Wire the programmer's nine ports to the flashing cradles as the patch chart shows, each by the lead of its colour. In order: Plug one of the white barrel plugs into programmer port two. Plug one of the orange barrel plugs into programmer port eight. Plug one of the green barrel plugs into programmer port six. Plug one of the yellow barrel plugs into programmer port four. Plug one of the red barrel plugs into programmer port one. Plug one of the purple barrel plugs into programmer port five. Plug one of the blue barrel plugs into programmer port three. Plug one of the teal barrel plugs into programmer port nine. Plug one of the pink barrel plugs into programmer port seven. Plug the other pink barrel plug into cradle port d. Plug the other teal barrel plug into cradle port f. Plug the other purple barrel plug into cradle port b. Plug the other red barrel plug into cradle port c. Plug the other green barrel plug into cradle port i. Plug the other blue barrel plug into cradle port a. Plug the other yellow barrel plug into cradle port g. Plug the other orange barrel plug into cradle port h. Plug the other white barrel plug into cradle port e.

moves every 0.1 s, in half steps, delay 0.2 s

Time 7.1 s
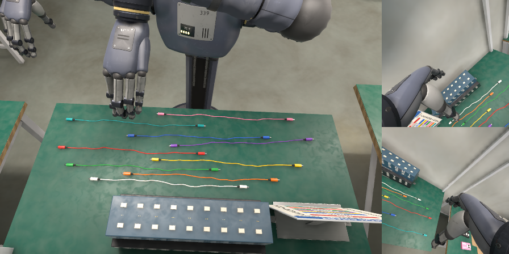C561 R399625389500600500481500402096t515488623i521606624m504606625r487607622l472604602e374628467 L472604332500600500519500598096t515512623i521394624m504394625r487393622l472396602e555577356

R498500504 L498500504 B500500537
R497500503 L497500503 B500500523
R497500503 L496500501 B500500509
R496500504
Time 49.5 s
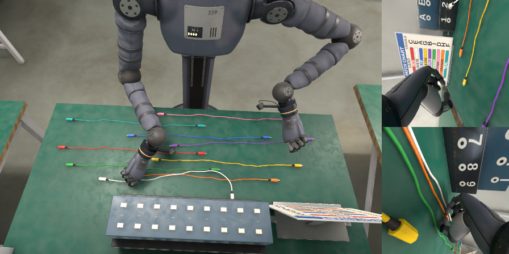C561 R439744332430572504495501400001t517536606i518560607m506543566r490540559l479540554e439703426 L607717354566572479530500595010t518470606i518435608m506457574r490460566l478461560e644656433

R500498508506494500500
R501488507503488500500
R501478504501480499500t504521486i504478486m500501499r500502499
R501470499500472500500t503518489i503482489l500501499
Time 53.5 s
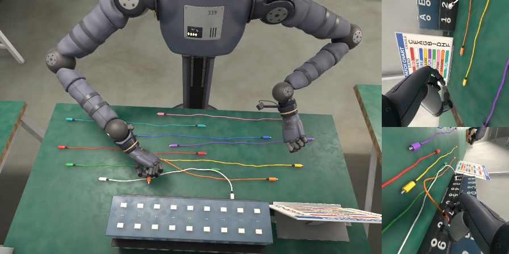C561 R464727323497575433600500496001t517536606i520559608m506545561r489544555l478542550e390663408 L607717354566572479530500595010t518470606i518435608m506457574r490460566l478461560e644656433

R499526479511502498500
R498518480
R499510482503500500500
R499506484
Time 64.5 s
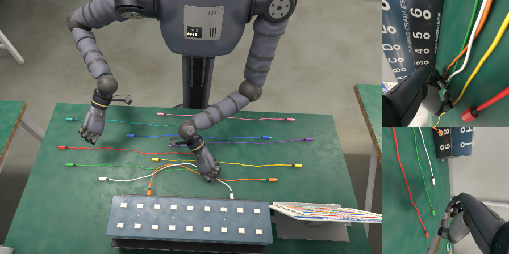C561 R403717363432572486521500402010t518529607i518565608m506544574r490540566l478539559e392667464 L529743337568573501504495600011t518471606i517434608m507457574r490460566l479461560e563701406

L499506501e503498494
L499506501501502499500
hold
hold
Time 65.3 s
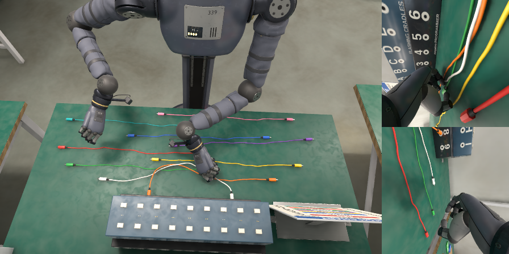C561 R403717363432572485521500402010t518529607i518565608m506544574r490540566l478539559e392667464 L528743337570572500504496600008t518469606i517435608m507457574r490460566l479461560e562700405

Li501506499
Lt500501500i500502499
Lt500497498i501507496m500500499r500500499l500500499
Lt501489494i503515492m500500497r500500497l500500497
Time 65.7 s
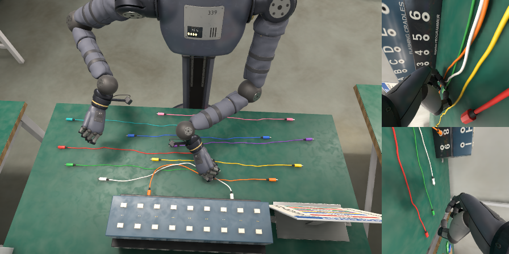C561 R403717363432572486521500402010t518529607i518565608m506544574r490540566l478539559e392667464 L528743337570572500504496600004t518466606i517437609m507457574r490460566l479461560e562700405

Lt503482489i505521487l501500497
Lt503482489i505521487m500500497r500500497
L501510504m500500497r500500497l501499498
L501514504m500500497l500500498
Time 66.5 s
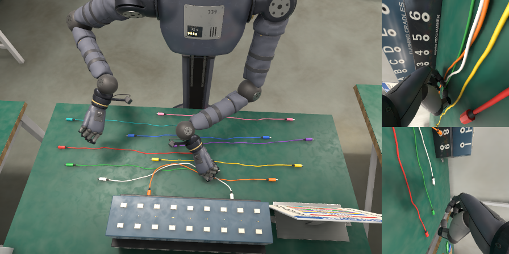C561 R403717364432572485521500402010t518529607i518565608m506544574r490540566l478539559e392667464 L528744337570572500504497600000t518463604i518439607m507457568r490460560l479460555e562700405

L501520504
hold
Lt503481489m500499498r499499499l500499498
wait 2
L500508500503500500500r500498499
L501510504
L501508504504502499500
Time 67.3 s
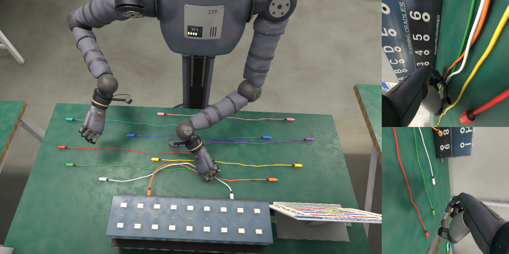C561 R403717364432572485521500402010t518529607i518565608m506544574r490540566l478539559e392667464 L528744337570572499504497600001t517463604i518439608m507456563r490458556l478459551e562700405

L501500504
L501488504503504500500
L500476503501510499500
L497466500500520500500t502480487i505522485m500499500
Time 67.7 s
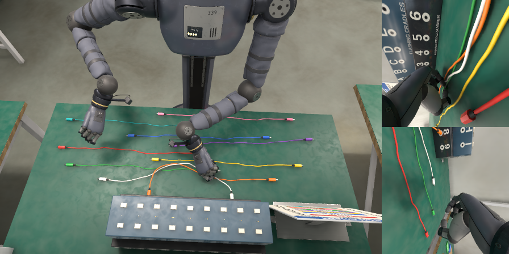C561 R403717363432572486521500402010t518529607i518565608m506544574r490540566l478539559e392667464 L528743337569572500504496600000t518463605i518439608m507456563r490457556l478458551e562700405

L496462498500528500500
L494462497500534500500
L490462495501536501500
L485462495500538503500
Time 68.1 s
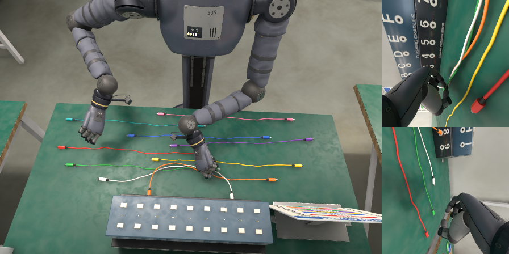C561 R403717363432572486521500402010t518529607i518565608m506544574r490540566l478539559e392667464 L527737337569572491518496598001t518464606i518440609m507455563r490457556l478458551e568700406

L483466494499538501500
L480472493499538501500
L478476493501538501500e535488482
L473478492501538501500e534486477
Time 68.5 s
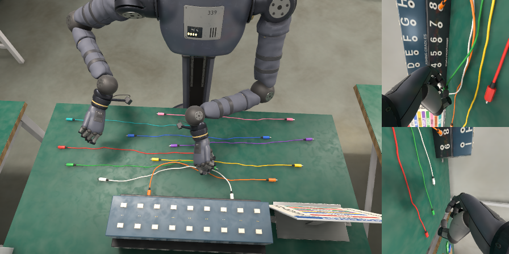C561 R403717363432572486521500402010t518529607i518565608m506544574r490540566l478539559e392667464 L524729335563572472544496590001t518464606i518441609m507455563r490457556l478458551e576700405

L472482490499538501500
L471488492500538503500
L471490492500538503500
L468492492500540503500
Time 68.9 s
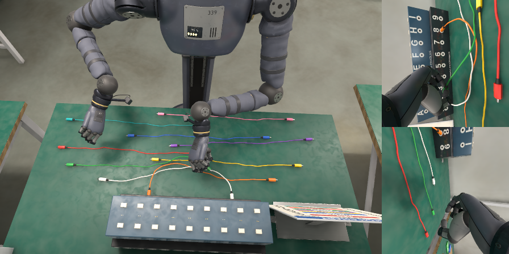C561 R403717363432572486521500402010t518529607i518565608m506544574r490540566l478539559e392667464 L518724332552573455568497574001t518464606i518441609m507455563r490457556l478458551e583697401

L468494492500540503500
L466496490500538503500
L468498489499538501500
L467502487500538500500
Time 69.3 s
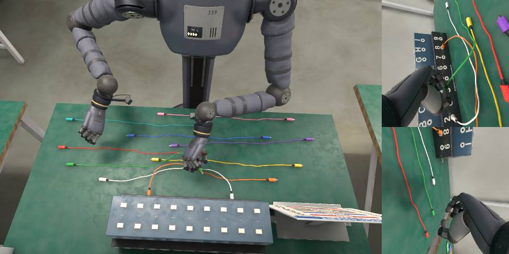C561 R403717363432572486521500402010t518529607i518565608m506544574r490540566l478539559e392667464 L510722330536573442586498551001t518464606i518441609m507455563r490457556l478458551e588694397

L467504487501538501500
L462504486500540503500
L462508486500538503500
L465510483500534503500
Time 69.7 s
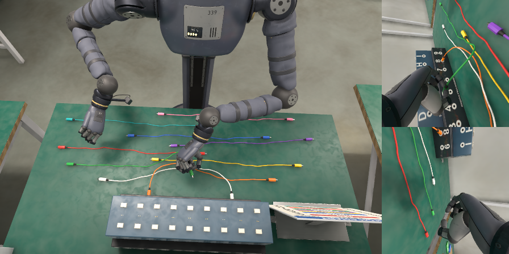C561 R403717363432572486521500402010t518529607i518565608m506544574r490540566l478539559e392667464 L502723327518573434597498525001t518464606i518441609m507455563r490457556l478458551e592689390

L468510483501530501500
L472512485501520501500
L475510488501510501500
L483508494
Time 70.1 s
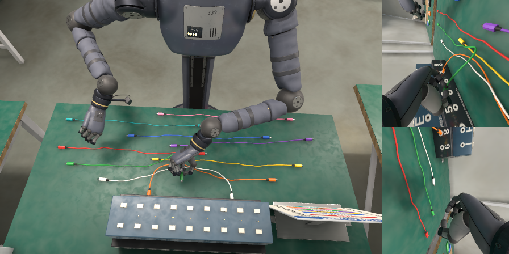C561 R403717363432572486521500402010t518529607i518565608m506544574r490540566l478539559e392667464 L494724324500573432600499499001t518464606i518441609m507455563r490457556l478458551e592683382

hold
hold
hold
hold
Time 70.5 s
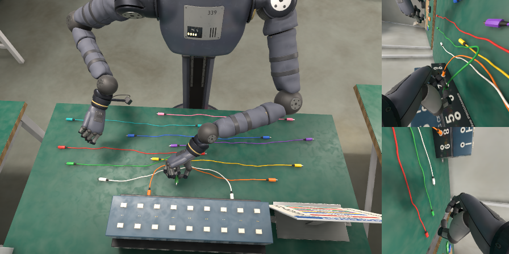C561 R403717363432572486521500402010t518529607i518565608m506544574r490540566l478539559e392667464 L490726322497573432600500495001t518464606i518441609m507455563r490457556l478458551e589681379

L502510496497502500500
L502522490496502501500
L501532483496502501500
L499534479493502501500
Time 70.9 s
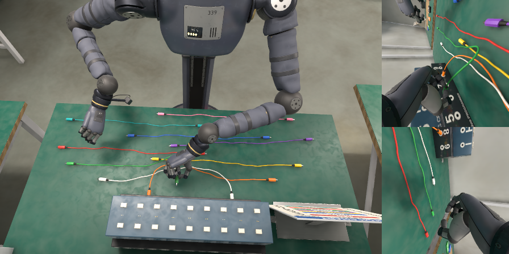C561 R403717363432572486521500402010t518529607i518565608m506544574r490540566l478539559e392667464 L490727321496573432600500494001t518464606i518441609m507455563r490457556l478458551e589682379

L499528479
L499518482497500500500
L501508483
L501504486
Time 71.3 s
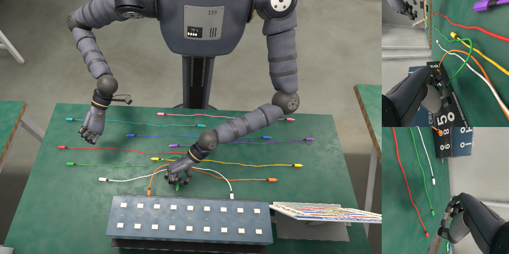C561 R403717363432572486521500402010t518529607i518565608m506544574r490540566l478539559e392667464 L490733317495570429600500493001t518464606i518441609m507455563r490457556l478458551e587683380

L499502484
L498500486
L499500487
L499500490
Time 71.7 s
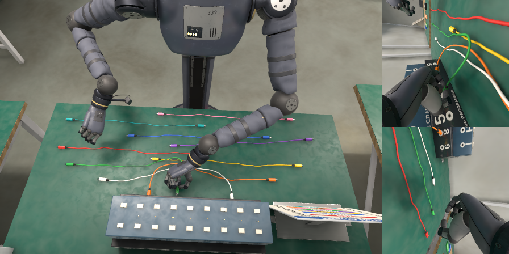C561 R403717363432572486521500402010t518529607i518565608m506544574r490540566l478539559e392667464 L490735314495570429600500494001t518464606i518441609m507455563r490457556l478458551e586682379

L500500492
L500498492
L500498492
L502498490
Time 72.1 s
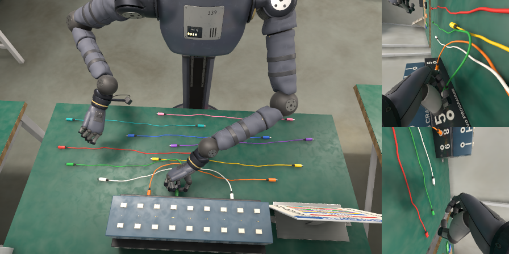C561 R403717363432572486521500402010t518529607i518565608m506544574r490540566l478539559e392667464 L490735311495570429600500493001t518464606i518441609m507455563r490457556l478458551e585681377

L500498489
L502498487
hold
hold
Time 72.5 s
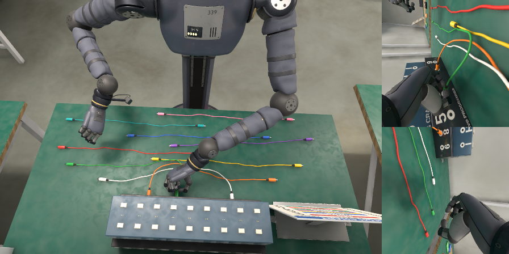C561 R403717364432572485521500402010t518529607i518565608m506544574r490540566l478539559e392667464 L490735311495570429600500493001t519464606i518441609m507455563r490457556l478458551e585680377

L503500489
L502500487
L502500485
L504500483
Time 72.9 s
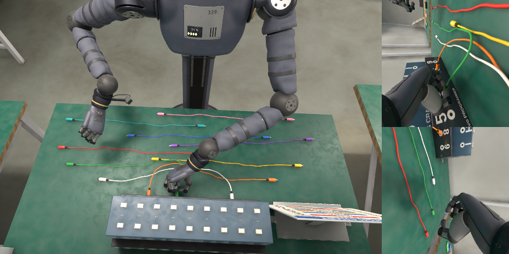C561 R403717364432572485521500402010t518529607i518565608m506544574r490540566l478539559e392667464 L490735310495570429600500493001t519464606i518441608m507455563r490457556l478458551e585680376

L504498480
L504500480
L504500478
hold
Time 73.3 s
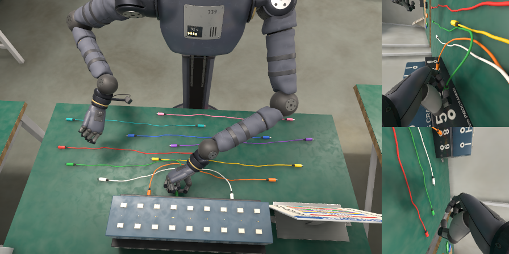C561 R403717364432572485521500402010t518529607i518565608m506544574r490540566l478539559e392667464 L490734310495570429600500493001t519464606i518441608m507455563r490457556l478458551e584680376

L502500482
L504500483
hold
L504502480
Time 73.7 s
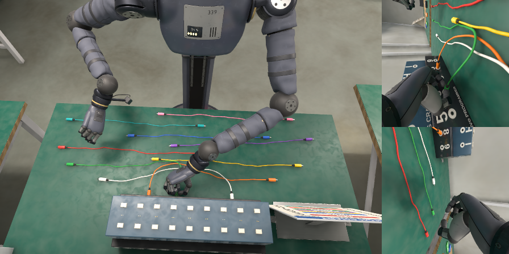C561 R403717364432572485521500402010t518529607i518565608m506544574r490540566l478539559e392667464 L490734308495570429600500493001t519464606i518441608m507455563r490457556l478458551e584679375

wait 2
L502502487
L502502493
L503502494
hold
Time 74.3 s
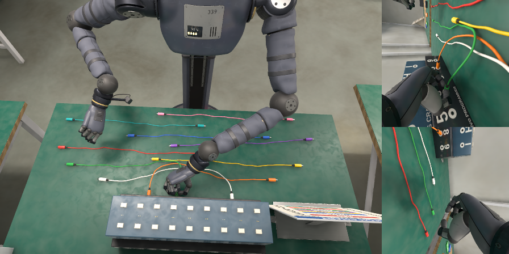C561 R403717364432572485521500402010t518529607i518565608m506544574r490540566l478539559e392667464 L490734308495570429600500493001t519464606i518441608m507455563r490457556l478458551e584679375

hold
L502500496t501484490i504517490
L501500499t500494497i501506497
L501500501t500501500i500499500
Lt500502500i500498500
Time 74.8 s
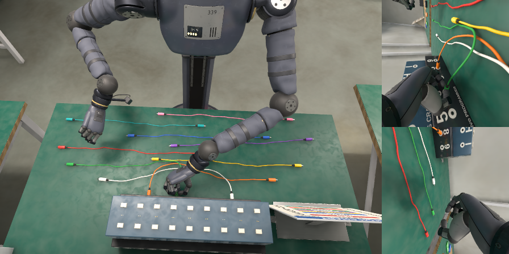C561 R403717363432572485521500402010t518529607i518565608m506544574r490540566l478539559e392667464 L490734308495570429600500493001t519464606i518441608m507455563r490457556l478458551e584679375

L501500501t500504500i499496500
L501498501t500505502i499495500
L501492504t500504501m500500501r500501501l500500501
L504484510t499503500m500501505r500502504l500501503
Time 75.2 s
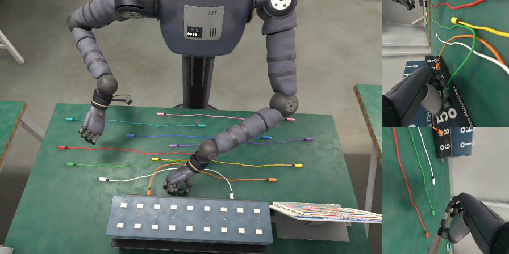C561 R403717363432572486521500402010t518529607i518565608m506544574r490540566l478539559e392667464 L490734309495570429600500493004t519466606i518439608m507455563r490457556l478458551e584679376

L506474519m500502507r500501503l501503504
L514466528m500502508r500502506l501502505e531494504
L531462537m500500506r500501504l500501503e549494512
L552462545500496500500r500500504l500500502e564498525
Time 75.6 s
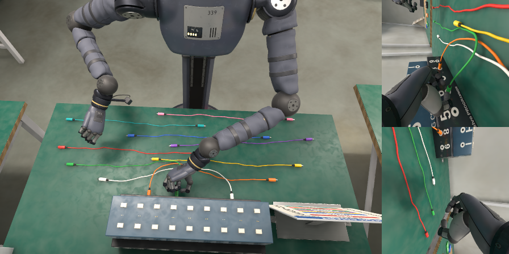C561 R403717363432572486521500402010t518529607i518565608m506544574r490540566l478539559e392667464 L491731311495570429600500494009t518470607i517435608m507456567r490458559l478460553e587679376

L573470547500486500500m500500502r500500502l500500502
L587480545501476501500r500500502
L596488540501470501500r500500502l501500502
L598492535500466500500r500500502l501500502
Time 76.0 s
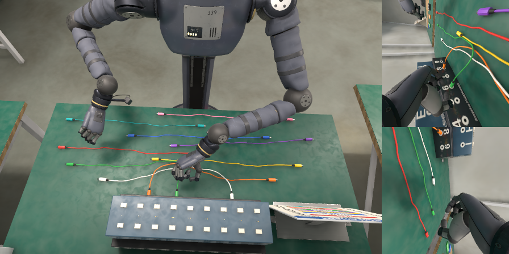C561 R403717363432572486521500402010t518529607i518565608m506544574r490540566l478539559e392667464 L501723320498570428600500498010t518470606i517435608m507456573r490459564l478461557e599679382

L599496531500464500500
R504500499 L602498528500462500500
R520502495500502500500 L602498526500462500500
R540506490500504500500 L599498526501462499500e543492556
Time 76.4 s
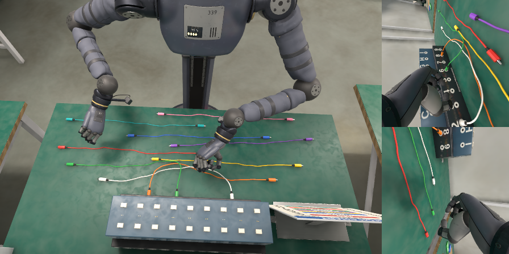C561 R403717363432572486521500402010t518529607i518565608m506544574r490540566l478539559e392667464 L522721328514570430598501521009t518470606i517435608m507457574r490459566l479461559e612683397

R560508483500508500500 L598500524501462499500e539490551
R577508478500510500500 L597500523500460500500e536488551
R593510474500512500500 L597500523500460500500
R602510475500514500500 L597498523501462499500
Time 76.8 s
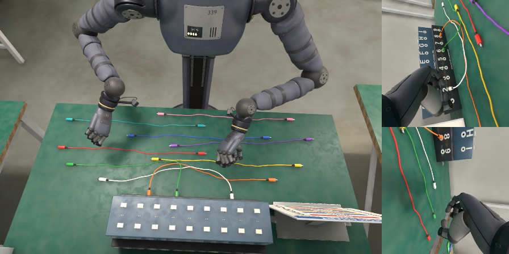C561 R410718362432572488518500402010t518529607i518565608m506544574r490540566l478539559e398676460 L544720334532571437588501547009t518470606i517435608m507457574r490459566l479461560e622681410

R605512472500516500500 L597498523501462499500
R606512471500516500500 L598498524500462500500
R605514472500516500500 L599496526500462500500
R603516473500514500500 L601494527501462499500
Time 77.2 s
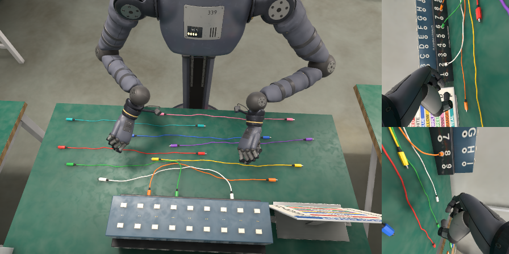C561 R431720356431572495508500400010t518529607i518565608m506544574r490540566l478539559e418695449 L566720340548572450571501570009t518470606i517435608m507457574r490459566l479461560e629677420

R594516476500512500500e586524448 L599494528501464499500e537452526
R579516479500510500500 L598494530500466500500e539444521
R557514485500508500500 L589492526500470500500
R540512490 L577492525501476499500
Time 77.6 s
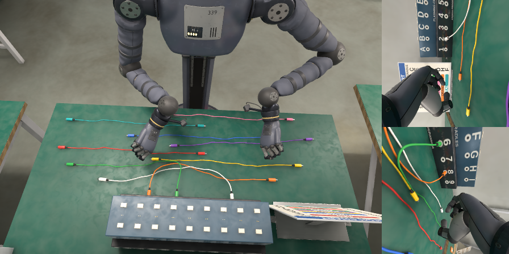C561 R453723351431572502497500400010t518529607i518565608m506544574r490540566l478539559e440703437 L588719346560572465550501587009t518470606i517435608m507457574r490459566l479461560e637668428

R520508495 L559492520501484499500
L540494514501488499500
L521496508
hold
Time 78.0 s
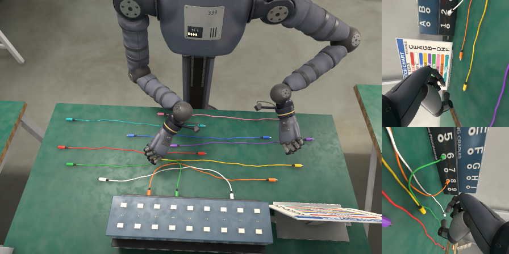C561 R463726349430572505493500400010t518529607i518565608m506544574r490540566l478539559e448705432 L605717352565572476534501594009t518470606i517435608m507457574r490459566l479461560e644656431

hold
hold
R507514499
R514532498500498500500
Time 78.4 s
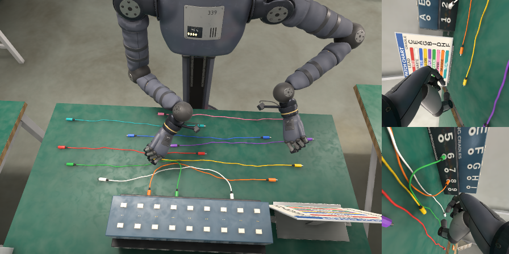C561 R463726349431572505493500400010t518529607i518565608m506544574r490540566l478539559e448705432 L608717353566572479531500595009t518470606i517435608m507457574r490459566l479461560e645654432

R517546501500496500500
R514550501
R510544499500498500500
R504534499499498499500e485498492
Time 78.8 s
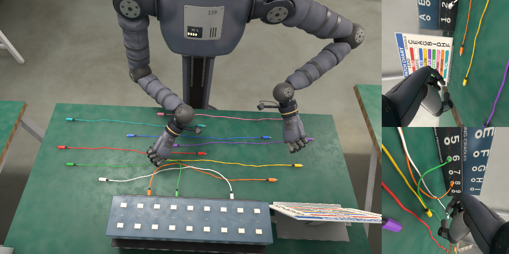C561 R465732349431572504495501400010t518529607i518565608m506544574r490540566l478539559e449705433 L608717353566572479531500595009t518470606i517435608m507457574r490459566l479461560e645654431

R501530499499498499500e472496485
R500530500e481498488
R500524500
R500514500
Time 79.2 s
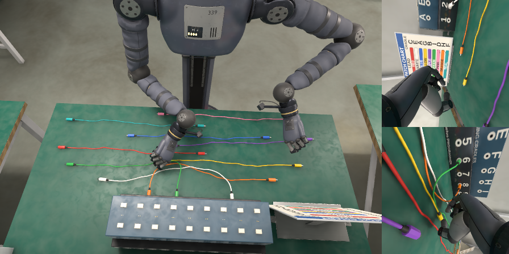C561 R466740348431572503496500400010t518529607i518565608m506544574r490540566l478539559e447704432 L608717353566572479531500595009t518470606i517435608m507457574r490459566l479461560e645654431

R500508500
hold
hold
hold
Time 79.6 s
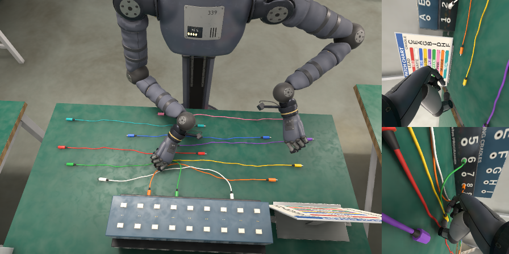C561 R467744348431572503496500400010t517529606i518565608m506544574r490540566l478539559e447704431 L608717353566572479531500595009t518470606i517435608m507457574r490459566l479461560e645654431

R500504500t501505500i501495500
R499510501
R499514501
R500516503i501495500
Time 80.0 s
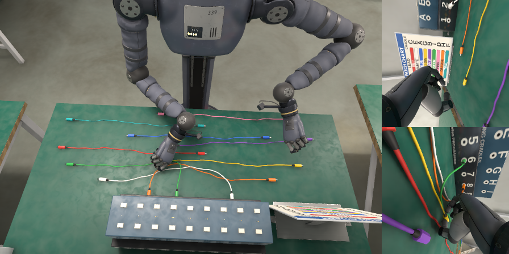C561 R467744348431572502496500400007t517531606i518563608m506544574r490540566l478539559e447704431 L608717353566572479531500595009t518470606i517435608m507457574r490459566l479461560e645654431

Rt501497500
R500518506
Ri501495500
R501520507
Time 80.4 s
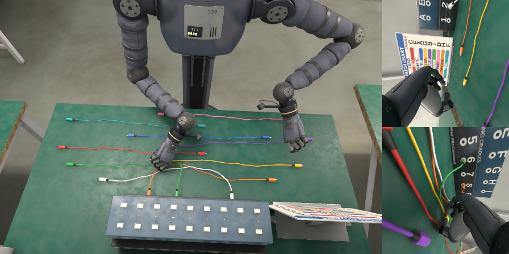C561 R466744348431572502496498400005t517533606i518561607m506544574r490540566l478539559e447704431 L608717354566572478531500595009t518470606i517435608m507457574r490459566l479461560e645654431

hold
Rt501503500i501497499
Rt502512496i502489495m500500497r500501498l501501498
Rt503519491i504482490r500500497
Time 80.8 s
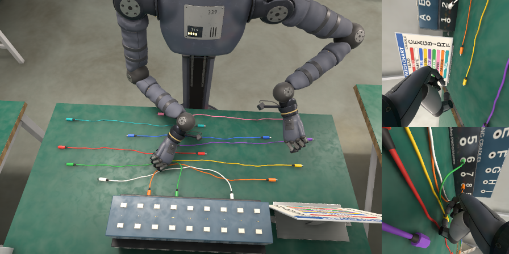C561 R466744347431572501496498400006t517531605i518560607m506544574r490540566l478539559e447704431 L608717354566572478531500595009t518470606i517435608m507457574r490459566l479461560e645654431

Rt503519490i504481489m500500497r500500497l501501497
Rt503519490i504481489m500500497r500500497
Ri504480489m500500497r500500497l500500498
R501518507t503519489m500500497r500500497l500500498
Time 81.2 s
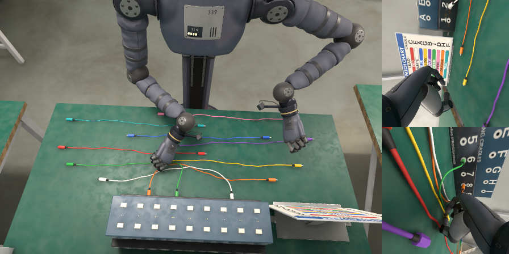C561 R466744348431572502496498400001t517535605i518560606m506544571r490540563l479540556e447704431 L608717354566572478531500595009t518470606i517435608m507457574r490459566l479461560e645654431

Rm500500497r500500497l500501498
R500504500501500501500
R501508504504498502500t504519488i505479488m500500497r500501497l500501498
R500510506
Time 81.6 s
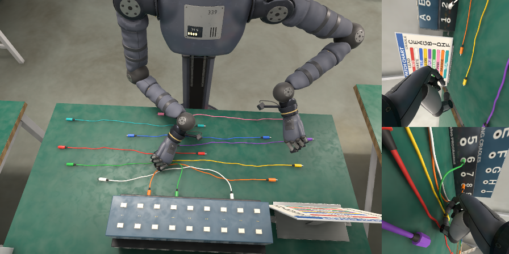C561 R466744348431572502496498400001t517536605i518560607m507544567r490540560l479540554e447704431 L608717354566572478531500595009t518470606i517435608m507457574r490459566l479461560e645654431

R500504508t504520487i505478486m500500497l500501498
R501494507m500501498r500501498
R501478501503498500500
R503464497501490501500t503520487i505479486m500501499
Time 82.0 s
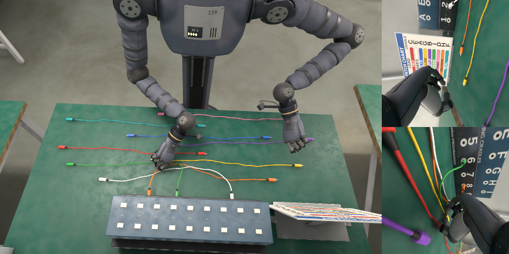C561 R467744348431572502496499400001t517536606i518559608m507544564r490541557l478541552e447705431 L608717353566572479531500595009t518470606i517435608m507457574r490459566l479461560e645654432

R507456496500480500500t502516490i504483489m500501499r499501499l500501499
R513454493500472500500t502512493i503487492m500501498
R517454489500468500500t501510494i502488493m500500499r500501499
R523460487500466500500r500501499
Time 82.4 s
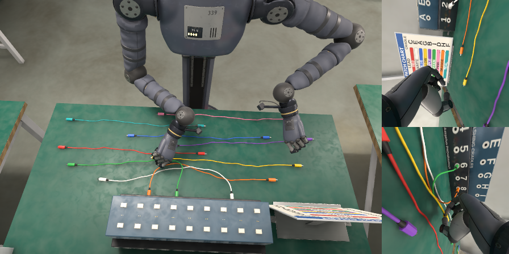C561 R468736347431572495507500400002t517535607i518559608m507545562r490542556l478542551e444704432 L608717353566572479531500595009t518470606i517435608m507457574r490459566l479461560e645654431

R528466486501464499500m500500501r500501500l500499500
R530472483501464499500
R532476482500464500500
R533482483500464500500t502513493i503486492e471490478
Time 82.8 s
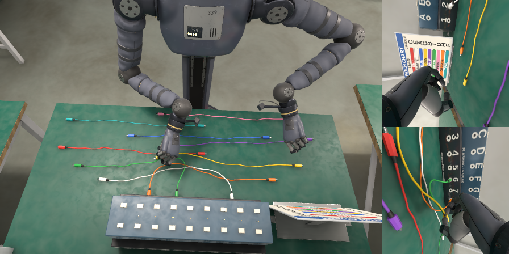C561 R473728344435572478532500405002t517535606i518558608m507545562r490543555l478542550e438703430 L608717353566572479531500595009t518470606i517435608m507457574r490459566l479461560e645654431

R533486483500464500500t502511494i503488493
R532490482501464499500t502512494i503487493
R535492482501464499500t502514492i502485491
R536492480501466499500t502516491i498485490
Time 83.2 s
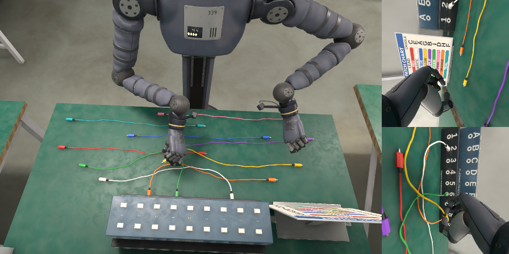C561 R481724340442572462556501417002t518535606i521558609m507546562r490543555l478542550e433701426 L608717353566572479531500595009t518470606i517435608m507457574r490459566l479461560e645654431

R535494482500466500500t503518490i497484489
R535498482499464499500t504516492i501484489l501500500
R536500480500464497500t505518489i503482486
R536500480501464499500t506520487i504480484
